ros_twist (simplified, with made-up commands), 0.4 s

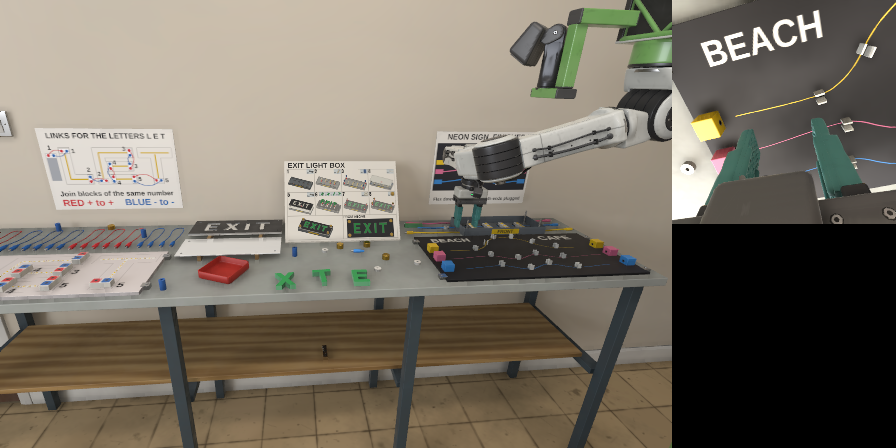R 635 247 108, 1 0 -100, -7 -100 0, 50. Base. Camera -452 825 537, 93 -12 -36, -12 -99 2

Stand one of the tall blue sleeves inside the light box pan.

twist: {linear: {x: -0.037, y: 0.055, z: 0.000}, angular: {x: 0.01, y: 0.01, z: -0.02}}
gripper: {position: 0.050}
cmd_vel: {linear: {x: 0.000, y: 0.000}, angular: {z: 0.000}}
